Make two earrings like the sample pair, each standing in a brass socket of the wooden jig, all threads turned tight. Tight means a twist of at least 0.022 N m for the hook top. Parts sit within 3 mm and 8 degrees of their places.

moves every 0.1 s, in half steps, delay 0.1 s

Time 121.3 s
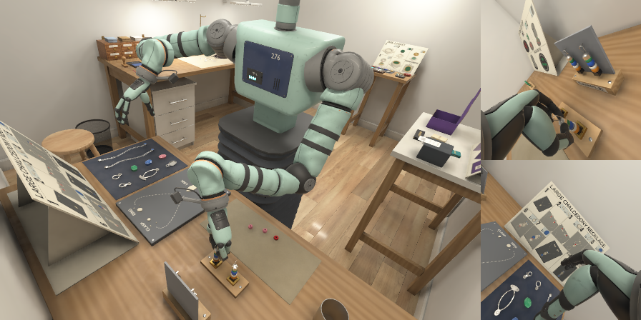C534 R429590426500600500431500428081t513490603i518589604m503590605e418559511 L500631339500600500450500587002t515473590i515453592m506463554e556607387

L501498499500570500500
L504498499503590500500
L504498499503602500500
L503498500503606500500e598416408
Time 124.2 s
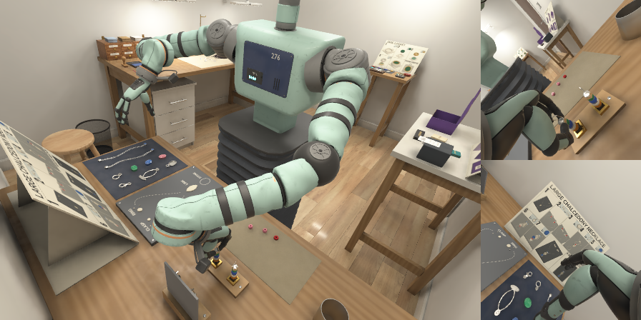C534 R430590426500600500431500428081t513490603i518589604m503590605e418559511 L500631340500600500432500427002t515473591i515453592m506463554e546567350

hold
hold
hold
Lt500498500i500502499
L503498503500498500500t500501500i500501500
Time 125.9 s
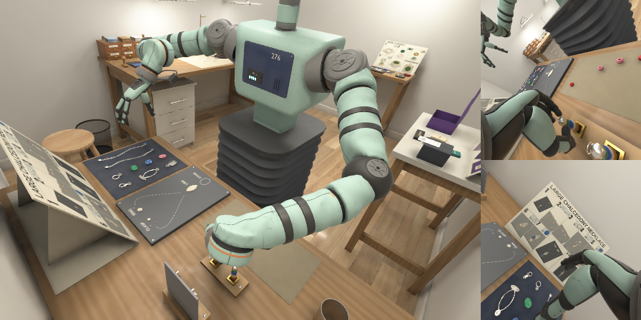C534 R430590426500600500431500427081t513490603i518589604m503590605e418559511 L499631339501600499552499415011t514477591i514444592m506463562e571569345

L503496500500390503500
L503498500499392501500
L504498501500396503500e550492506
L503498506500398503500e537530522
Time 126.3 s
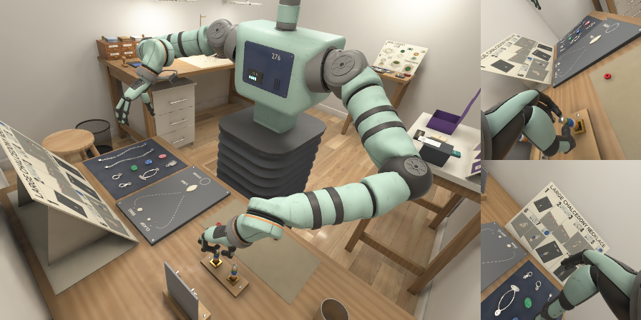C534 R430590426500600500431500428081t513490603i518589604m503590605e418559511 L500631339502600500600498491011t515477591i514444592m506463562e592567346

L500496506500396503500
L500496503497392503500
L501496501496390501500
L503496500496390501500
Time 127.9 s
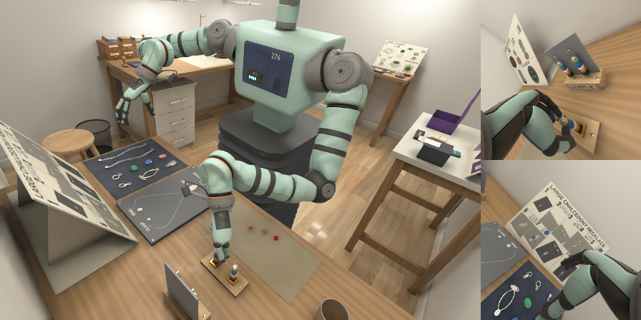C534 R430590426500600500431500428081t513490603i518589604m503590605e418559511 L500631339500600500472500596008t515476591i515446592m506463562e565604378

L501496501500504500500i501506500
Li500506500
L503496500500504500500i500506500
L503498500500514500500t500501499i500502499
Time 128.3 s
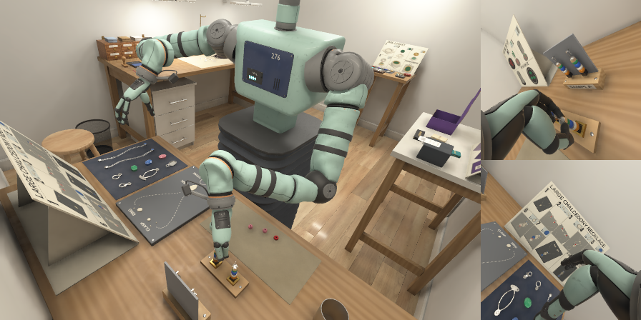C534 R430590426500600500431500428081t513490603i518589604m503590605e418559511 L500630339500600500474500597003t514473591i515452593m506463562e566604377

L501498499500528500500t501498497i501502497m500500498
L501498499500550500500t501495496i501504496m500500497
L501498499501572501500e575442423
L501496499501592501500t500494498i501506498m500500497
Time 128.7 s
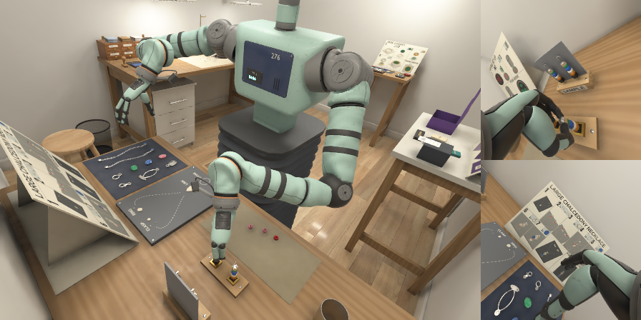C534 R429590426500600500431500427081t513490603i518589604m503590605e418559511 L500631339500600499503501600002t515473589i516453591m506463560e573600370

L501496499503604500500m500500497
L501496499503608500500
L501496501501610501500m500500497
L500496503503610503500
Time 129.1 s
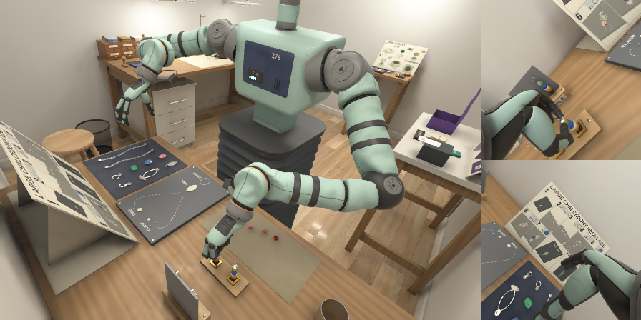C534 R430590426500600500431500428081t513490603i518589604m503590605e418559511 L500631339502600499579499561002t514473590i516453591m506463557e592580353

L499496501504610501500
L500496500504606501500t501494498m500500498
L500496497501602501500
L499494499501604501500
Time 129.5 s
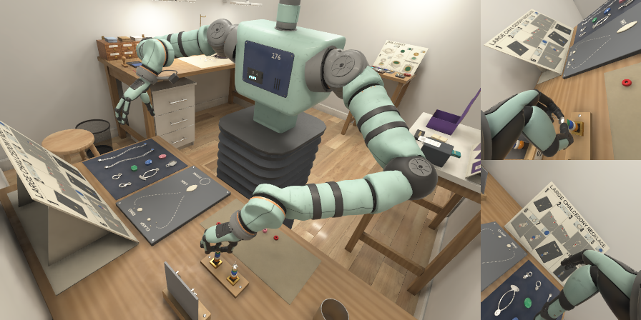C534 R430590426500600500431500428081t513490603i518589604m503590605e418559511 L500631339502600499600498494002t514473590i516453591m506463555e593567346

L499494501504608501500m500499498
L499494504504610501500
L497494506501610501500
L497496506500610500500
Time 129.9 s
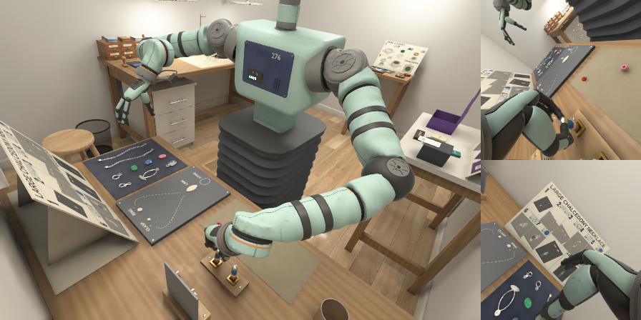C534 R430590426500600500431500428081t513490603i518589604m503590605e418559511 L500631339500600499564499423002t515473590i516453591m506462553e580568345

L500496506501610499500
L501496504500610497500
L501496504499608499500
L501494504499600499500
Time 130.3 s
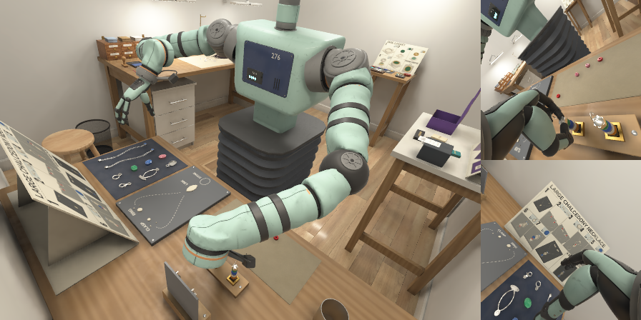C534 R430590426500600500431500428081t513490603i518589604m503590605e418559511 L500631340499600500477500403002t515473590i516453592m506462552e555567347

L501494504499588499500
L503496503499564499500
L501498501499540499500
L501498501499520499500
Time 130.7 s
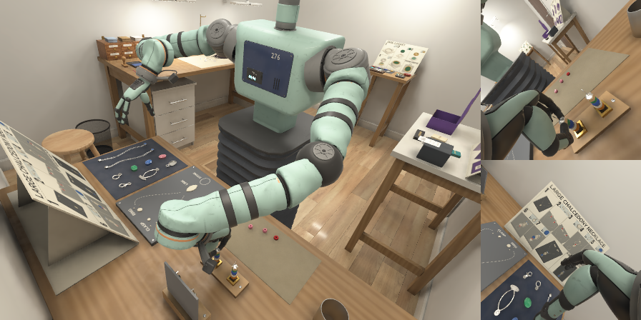C534 R430590426500600500431500428081t513490603i518589604m503590605e418559511 L499631340499600500434500425002t515473590i516453592m506462552e546566350

hold
hold
Lt501495498i501504498
L501496501500498500500t500498499i500502499
L501496501500496500500t500501500i500499500
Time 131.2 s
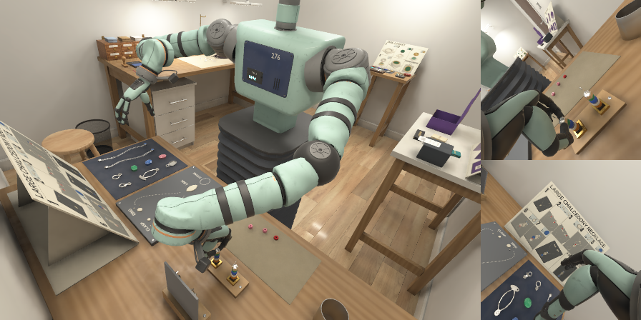C534 R430590426500600500431500428081t513490603i518589604m503590605e418559511 L500631340500600500432500427002t515473590i516453592m506462552e546566350

L501496501500494500500
L503498500500486500500t500502500i500498500
L503498500500472500500t500503500i500498500
L501496501500450500500t500505500i499494499m500500501
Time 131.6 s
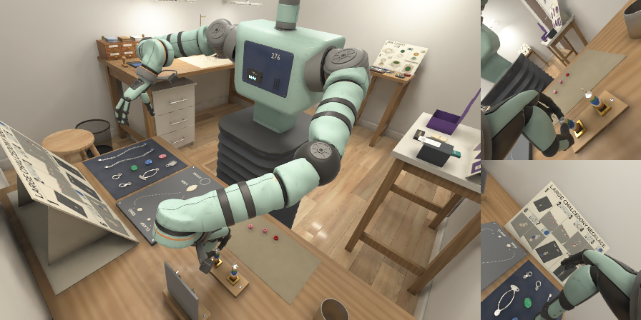C534 R430590426500600500431500428081t513490603i518589604m503590605e418559511 L499631340500600500441500419006t515475590i516451592m506462552e547566350

L501496501500426500500i499493500m500501505
L501498501500408503500t500501500m500502506
L503498500500398503500t500499500m500501506
L503496497501392501500t500498500m499500505e592506483
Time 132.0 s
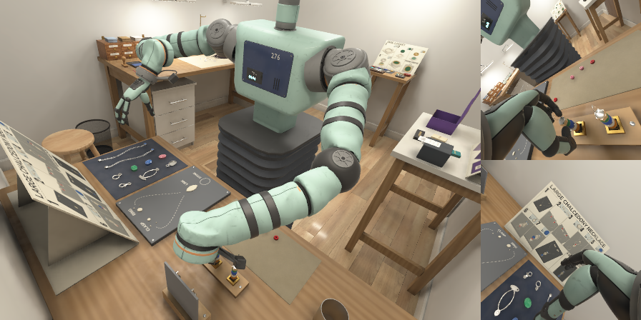C534 R429590426500600500431500427081t513490603i518589604m503590605e418559511 L499631340500600499493499400011t514479590i515444592m506464557e555568347

L503496497501392501500m499500504
L501498499500392503500
L501498499500390503500
L503496500500390503500
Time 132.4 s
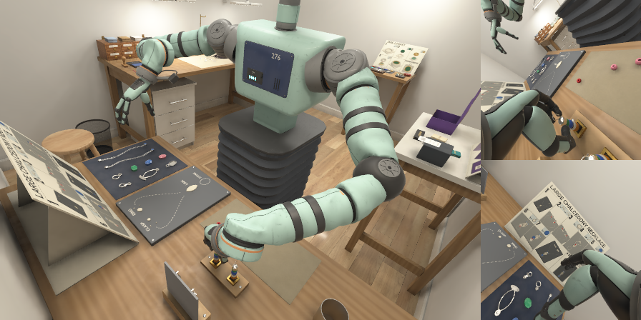C534 R430590426500600500431500428081t513490603i518589604m503590605e418559511 L499631339501600499569499428010t514477590i515444592m505464562e576569345

L503498500499392501500
L504498501500396503500
L503496506500400503500e537522517
L500496506500400503500
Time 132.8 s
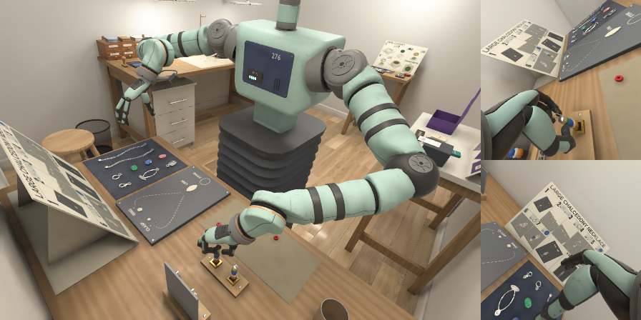C534 R430590426500600500431500428081t513490603i518589604m503590605e418559511 L500631339502600500600498500010t514477590i515444592m505464562e591565345

L501496501497394503500
L503496500496390501500
L501496499496388501500
L501496501497390500500
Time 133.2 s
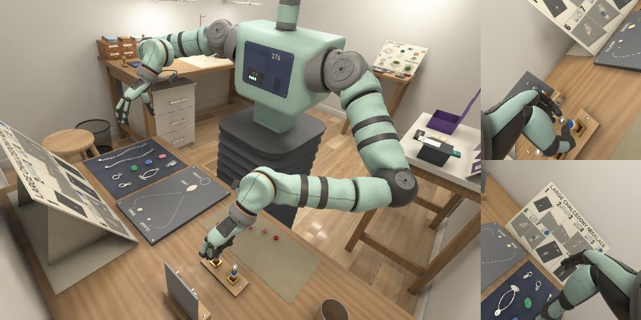C534 R430590426500600500431500428081t513490603i518589604m503590605e418559511 L500631339500600501570499572010t514477590i515444592m505464562e592578352

L501496504497390500500
L501496504496398499500
L501496504497412497500
L501498504497434497500
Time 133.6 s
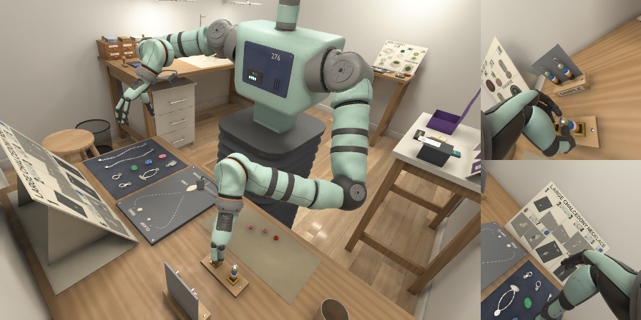C534 R430590426500600500431500428081t513490603i518589604m503590605e418559511 L500630339499600501491499600010t514477590i515444592m505464562e573599368

L501498504497458497500
L503498503497480497500
hold
hold
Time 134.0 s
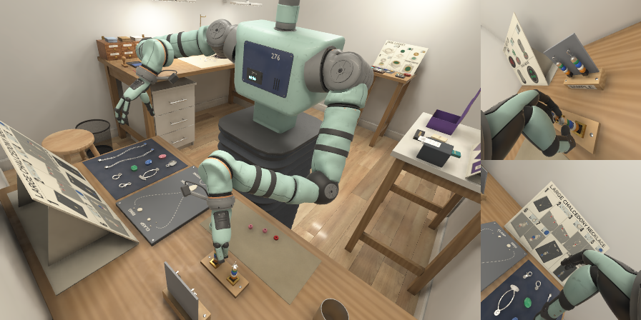C534 R430590426500600500431500428081t513490603i518589604m503590605e418559511 L500631339500600500471500596010t514477590i515444592m505464562e566603375

hold
Lt500499500i500502500
L501496501500502500500t500496500i500505500
Li500505500
L503498500500502500500t500496500i500505500
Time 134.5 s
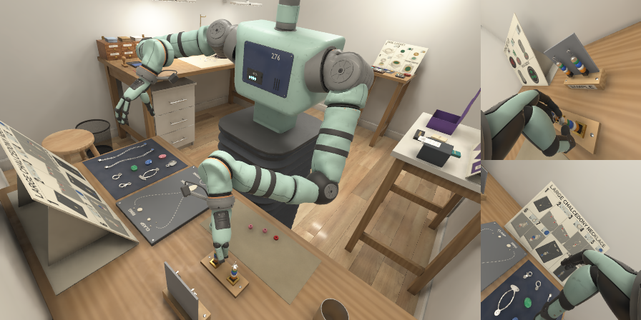C534 R430590426500600500431500428081t513490603i518589604m503590605e418559511 L500631339500600500472500596008t514476590i515445592m505464562e566603375

L503498500500504500500i501506500
L501498501500506500500i501506500
L501498501500514500500t500501500i501504499
L501496499500526500500t500500499i500502498
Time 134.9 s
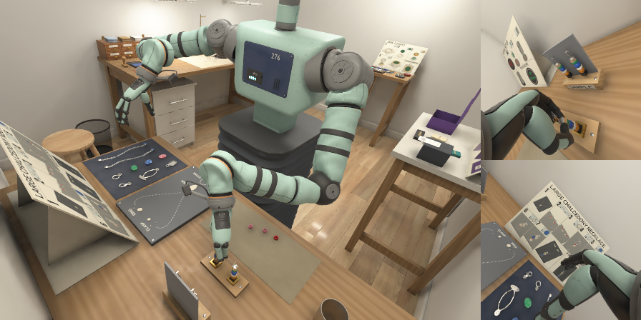C534 R430590426500600500431500428081t513490603i518589604m503590605e418559511 L500631339500600500475500597002t514473591i515451593m505464562e567603374

L501496499501550501500t501497498i501503497m500500498
L501498499501574501500t501494497i501504497m501500497e574438424
L501498499501592501500
L501496499501602501500t500494498i500506498m500500497
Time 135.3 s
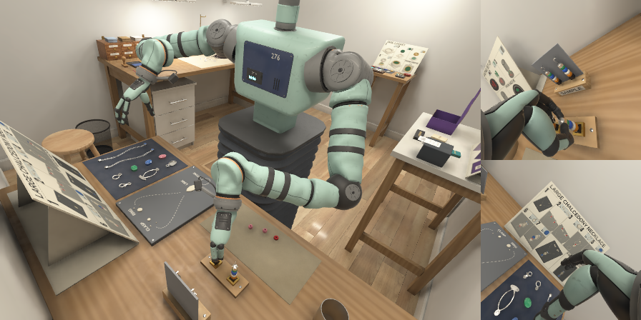C534 R430590426500600500431500428081t513490603i518589604m503590605e418559511 L500631339500600499520500598001t515473590i516452591m505464560e582591359

L500494500501608501500m500500497
L500496503503610500500
L500496503503610500500t501494498m500500497
L500496500504610501500
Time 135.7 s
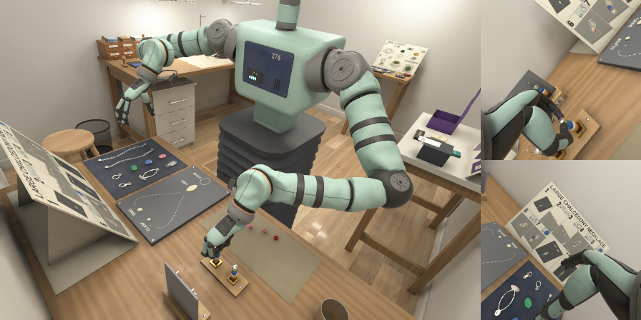C534 R430590426500600500431500428081t513490603i518589604m503590605e418559511 L500631339502600499585499552001t514472590i515453591m505464557e593574349

L500494497503604503500
L500494497503598503500m500499498
L499496499501602501500
L497494503503606503500
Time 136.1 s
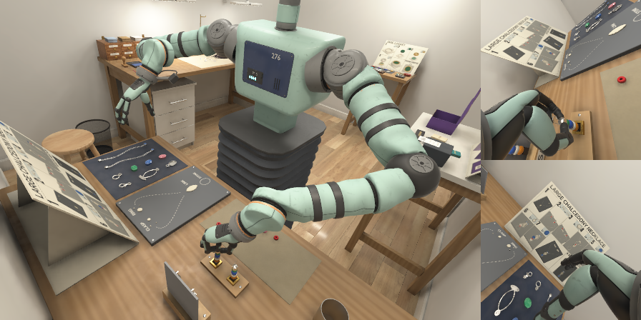C534 R430590426500600500431500428081t513490603i518589604m503590605e418559511 L500631339502600499599498486001t515472590i515453591m505464554e591564345

L499494504504608501500
L499496504503610500500
L497494506500610500500
L499494507500610500500
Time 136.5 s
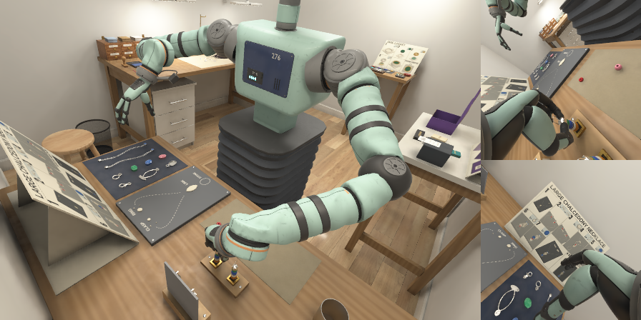C534 R430590426500600500431500428081t513490603i518589604m503590605e418559511 L500631339500600500558500418001t515472590i515453592m505463553e576567344

L500496506500610497500
L501496504500608497500
L501494504499602499500
L503496503499590499500
